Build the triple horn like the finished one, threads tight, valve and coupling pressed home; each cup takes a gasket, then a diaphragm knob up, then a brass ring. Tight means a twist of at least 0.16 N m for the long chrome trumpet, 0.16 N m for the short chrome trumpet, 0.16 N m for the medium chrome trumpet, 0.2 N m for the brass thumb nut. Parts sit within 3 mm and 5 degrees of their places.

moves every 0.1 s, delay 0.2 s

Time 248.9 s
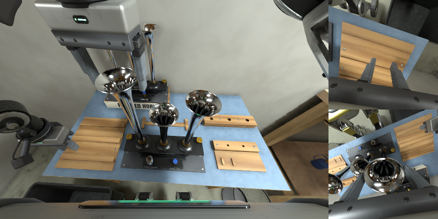C552 R475543299500600500400500506092e545503304 L407612288500600500400500497036e369536231 E500552

R500500500500455499500
R500500500500477499500
R500500500500494500497
R500500500
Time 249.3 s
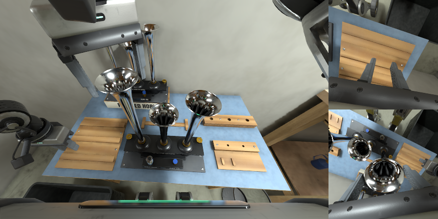C552 R474543299500600500420500440092e545503304 L407612288500600500400500497036e369536231 E500552

R500500500500501500497
hold
R500500500500500500497
hold
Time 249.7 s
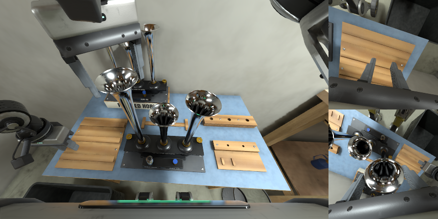C552 R474543299500600500421500439086e545503304 L407612288500600500400500497036e369536231 E500552

R500500500500500500497
hold
R501500501500500500497
hold
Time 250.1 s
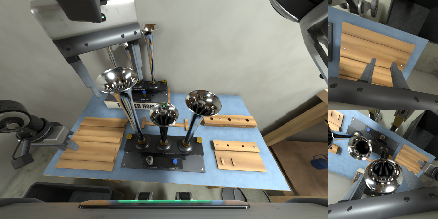C551 R474543299500600500421500439080e545503304 L407612289500600500400500497036e369536231 E500552

R501500501500500500497
hold
R501500501500513500500
R501500501500536500500
R501500501500553500500e504486494
R501500501500559500500
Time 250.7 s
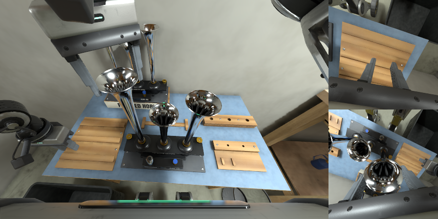C552 R474543299500600500414500449079e545503304 L407612288500600500400500497036e369536231 E500552

R502500501500560500500
R502500501500560500500
R502500501501560500500e503482489
R502501501501560500500
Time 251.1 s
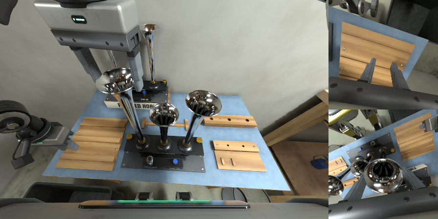C552 R474543299500600500405500530079e546498301 L407613288500600500400500497036e369536231 E500552

R503501501500560500500
R503501501500560500500e501482488
R503501501500560499500
R503501500500560499500
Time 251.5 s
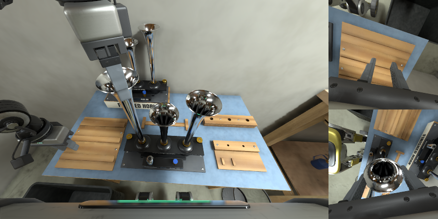C552 R474543299499600500461500592079e547491297 L407612288500600500400500497036e369536231 E500552

R503501500500560499500
R503501500500560499500e497481482
R503501500500560499500
R503501499500560499500
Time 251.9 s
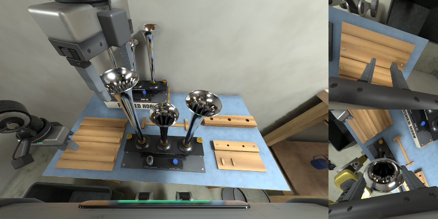C552 R474543299500600500544500590079e546484292 L407613288500600500400500497036e369536231 E500552

R503501499500559499500e498492491
R503501499500559499500e500498498
R503501499500560499500e500501501
R502501499500560499500e500500500
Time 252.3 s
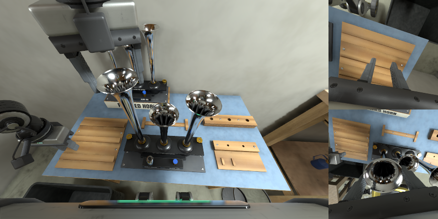C552 R474543299499600500597501525079e545478285 L407613288500600500400500497036e369536231 E500552

R502501499500560499500e500500500
R502501499500560499500e499499499
R502501499500559499500e499499498
R501501499500559499500e499499498
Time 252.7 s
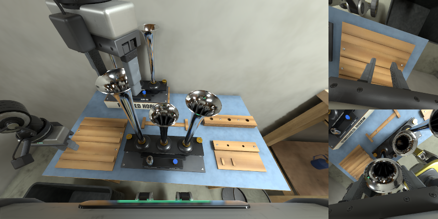C552 R474543299499600500582501443079e545478286 L407612288500600500400500497036e369536231 E500552

R501501499499547500500
R501501500499524500500
hold
R501501500500501499500
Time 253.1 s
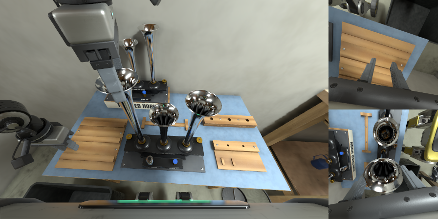C552 R474543299499600500523500403079e544477284 L407612288500600500400500497036e369536231 E500552

hold
hold
R501501500500499500512
hold
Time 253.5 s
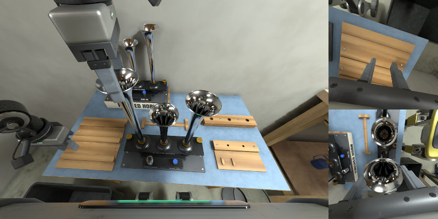C552 R474543299500600500521500402079e544476284 L407612288500600500400500497036e369536231 E500552

hold
hold
R500500500500487500500
R500500500500464500500
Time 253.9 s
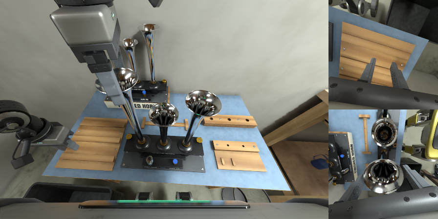C552 R475544299500600500521500402091e544477284 L407612288500600500400500497036e369536231 E500552

R500500500500447500500
R500500500500441500500
R500500500500441499500
R500500500500441499500
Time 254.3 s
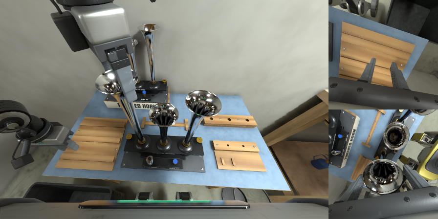C552 R475544299500600500569500428091e546480288 L407612288500600500400500497036e369536231 E500552

R499500500500441500500
R499500500500440500500
R500500500500440500500
R500500500500441500500
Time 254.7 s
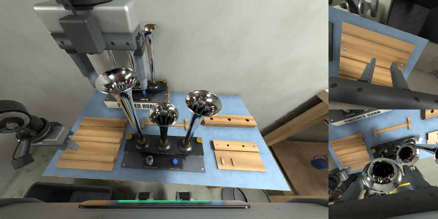C552 R474543299500600500600500506091e547488295 L407612288500600500400500497036e369536231 E500552

R500500500499441500500
R500500499500440500500
R500500500500440500500
R500500500500441500500
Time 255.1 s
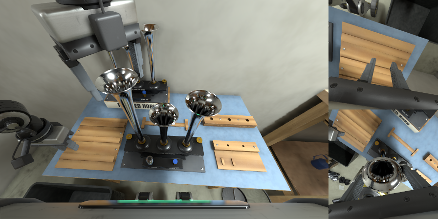C552 R475543299500600500559500580091e546495300 L407612288500600500400500497036e369536231 E500552

R500500500500441500500
R500501500500440500500
R500501500500440500500e499503501
R500500500500441499500
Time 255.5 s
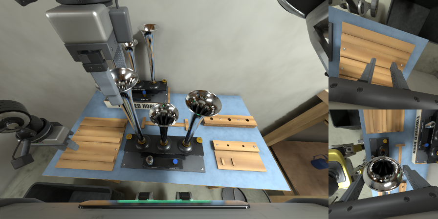C552 R475543299500600500477500597091e545502304 L407612288500600500400500497036e369536231 E500552

R500499500500441500500e500497499
R500500500500440500500e500498500
R500500500500440500500e501498499
R500500500500440500500e500500500
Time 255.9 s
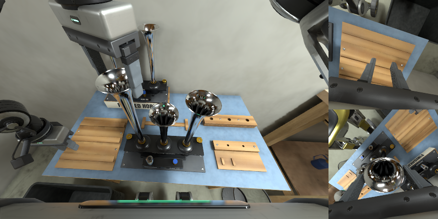C552 R474543299500600500411500545091e545504304 L407612288500600500400500497036e369536231 E500552

R500500500500441500500e499502501
R500500500500441500500e500500500
R500501500500440499500
R500500500500440499500
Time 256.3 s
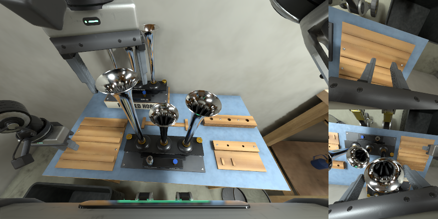C552 R475544299500600500408500461091e545503304 L407612288500600500400500497036e369536231 E500552

R500500500500453500500e498508503
R500500500500477500500
R500500500500494500497
hold
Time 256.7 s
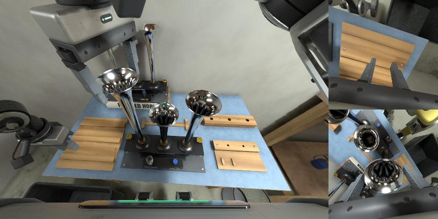C552 R475543299500600500458500409091e544506305 L407612288500600500400500497036e369536231 E500552

R500500500500500500497
hold
R500500500500500500497
hold
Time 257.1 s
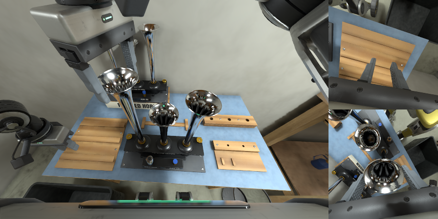C552 R475543299500600500460500408086e544506305 L407612288500600500400500497036e369536231 E500552

R500500500500500500497
hold
R500500501500501500497
hold
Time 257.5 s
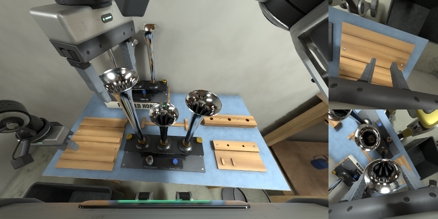C552 R474543299500600500460500408080e544506305 L407612288500600500400500497036e369536231 E500552

R500500500500500500497
hold
R500500500500513500500
R500500501500536500500e505481493
R500500501500553500500
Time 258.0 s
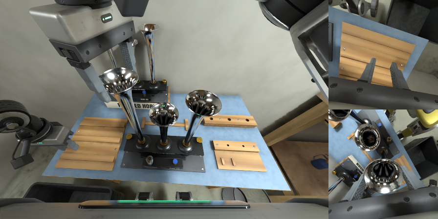C552 R474543299500600500459500409079e544506305 L407612288500600500400500497036e369536231 E500552

R501500501500559500500e505479490
R501500501500560500500
R501500501501560500500
R501500502501560500500
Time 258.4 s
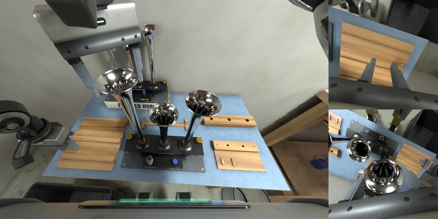C551 R474544299500600500412500452079e546499302 L407613289500600500400500497036e369536231 E500552

R502500502500560500500e501482489
R502500502500560500500e501485491
R503500502500560499500
R503500501500560499500
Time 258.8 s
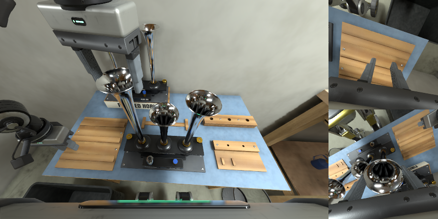C551 R474544299500600500407500537079e547492298 L407612289500600500400500497036e369536231 E500552

R503500501500560499500
R504500501500560499500
R504500501500560499500e498481483
R504500500500560499500
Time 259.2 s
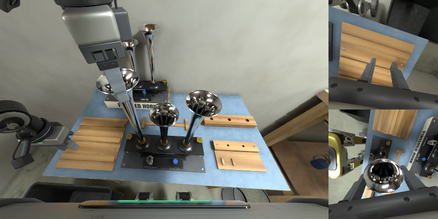C552 R474544299499600500468500595079e547487294 L407613288500600500400500497036e369536231 E500552

R504500500500560499500
R504500500500559499500e496488486
R504500499500559499500e497493492
R503500499500560499500e499498498
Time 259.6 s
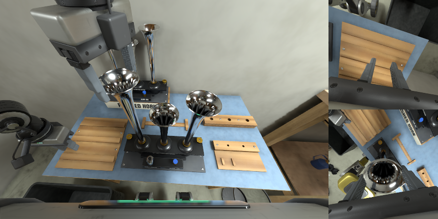C552 R474544299499600500552500585079e545479287 L407613288500600500400500497036e369536231 E500552

R503500499499560499500e500500500
R503500499499560499500e500501501
R502500498500560499500e500500500
R502500498500559499500e500500500
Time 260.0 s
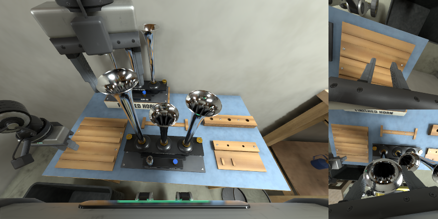C552 R474544299499600500599501515079e545478285 L407612288500600500400500497036e369536231 E500552

R502500499500559499500e500500499
R501500499499560500500e499498498
R501500499499560500500e499499499
R501500499500546500500e500501501
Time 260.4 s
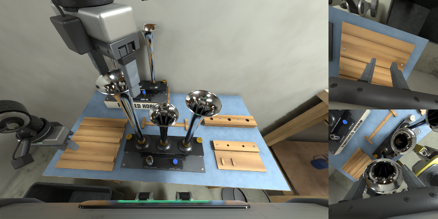C552 R474544299500600501576501435079e545478285 L407612288500600500400500497036e369536231 E500552

R501500499500523499500
hold
hold
R500500500500500500512
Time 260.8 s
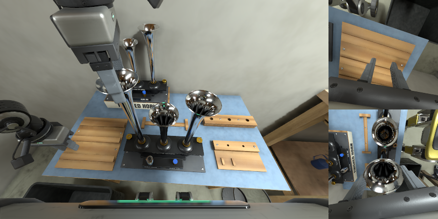C552 R474544299500600500522500402079e545477285 L407612288500600500400500497036e369536231 E500552

hold
hold
hold
R500500500500496500500
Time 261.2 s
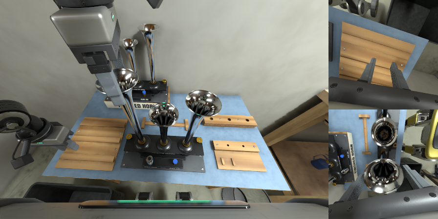C552 R474544299500600500521500402091e544477285 L407612288500600500400500497036e369536231 E500552

R500500500500478500500
R500500500499458500500
R500500500499448500500
R500500500500447500500
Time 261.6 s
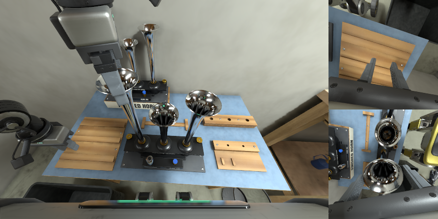C551 R474544299500600500541500409091e545478286 L407612289500600500400500497036e369536231 E500552

R500500500500447500500
R500500500500446500500
R500500500500446500500
R500500500500447500500
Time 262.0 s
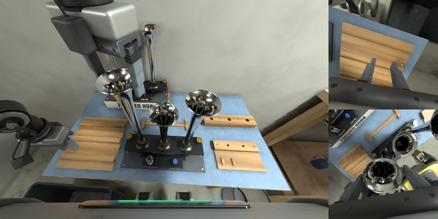C552 R474544299500600500593500464091e546485293 L407612288500600500400500497036e369536231 E500552

R500500500500447500500
R500500500500446500500
R500500500500446500500
R499500499500446500500
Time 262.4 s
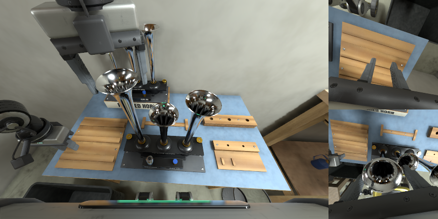C552 R475544299500600500591500540091e546492298 L407612288500600500400500497036e369536231 E500552

R499500499500446500500
R500500500500447500500
R500500500500447500500
R500500500500450500500
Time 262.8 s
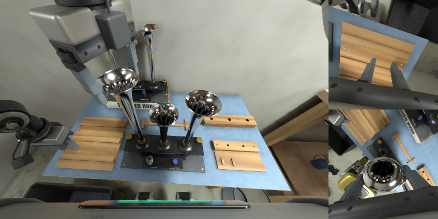C552 R474544299500600500536500593091e546498302 L407612288500600500400500497036e369536231 E500552

R500500500500468500500
R500500500500488500497
hold
R500500500500500500497
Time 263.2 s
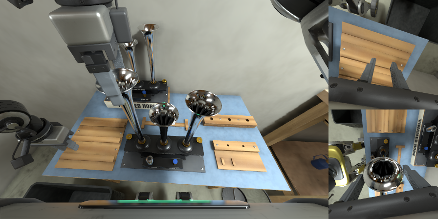C552 R474544299500600500479500598091e545503304 L407612288500600500400500497036e369536231 E500552

R500500500500500500497
R500500500500500500497
R500500500500500500497
R500500500500500500497
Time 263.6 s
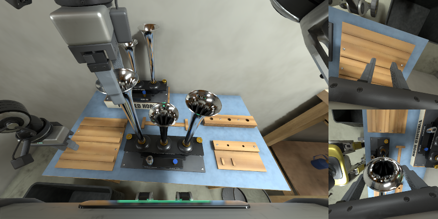C552 R474544299500600500479500598084e545503304 L407612288500600500400500497036e369536231 E500552

R500500500500500500497
R500500500500501500497
R501500500500500500497
hold
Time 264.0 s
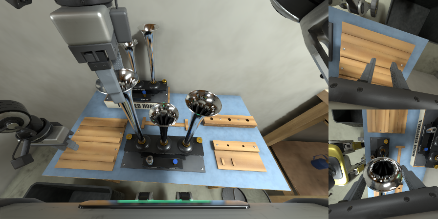C552 R474544299500600500479500598080e545503304 L407612288500600500400500497036e369536231 E500552

R500500500500500500497
R500500500500504500500
R500500500500524500500e501491496
R500501500500546500500
R501501500500558500500
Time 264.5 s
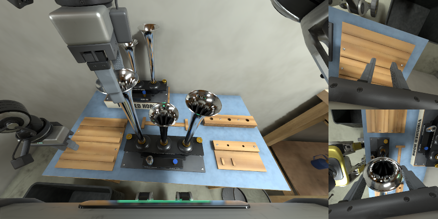C552 R474544299500600500484500599079e545503304 L407612288500600500400500497036e369536231 E500552

R500501500500560500500
R500501500500559500500
R501501500500559500500
R501501501500560500500
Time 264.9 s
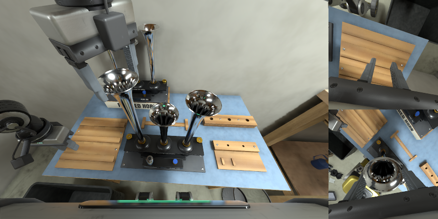C552 R474544299500600500562500579079e546497301 L407612289500600500400500497036e369536231 E500552

R501501501500560500500
R501501501500560500500
R501501501500559499500e499481486
R502501501500559499500
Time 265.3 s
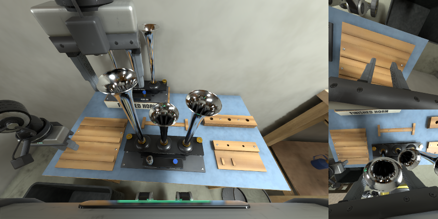C551 R474544299500600500600500504079e547491298 L407612289500600500400500497036e369536231 E500552

R502501501500556499500
R502501501500536499500
R502501501500515499500
R501500500500505500497
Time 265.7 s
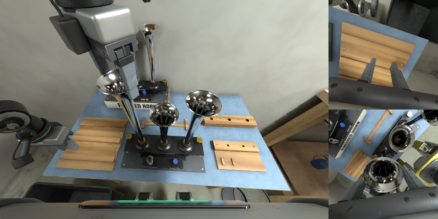C552 R474544299500600500573500431083e546484292 L407613289500600500400500497036e369536231 E500552

hold
hold
hold
hold
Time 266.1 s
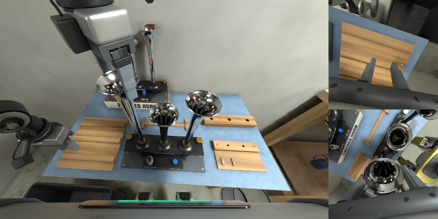C552 R474544299500600500569500428083e546483291 L407612288500600500400500497036e369536231 E500552

R501500500500502499513
hold
hold
hold
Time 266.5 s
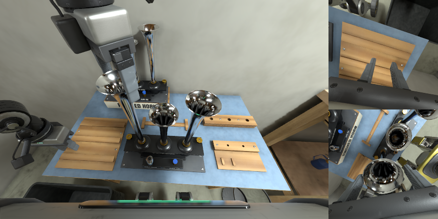C552 R474544299500600500568500427096e546483291 L407612288500600500400500497036e369536231 E500552

R500494500
R500483500
R508473498
R521469496
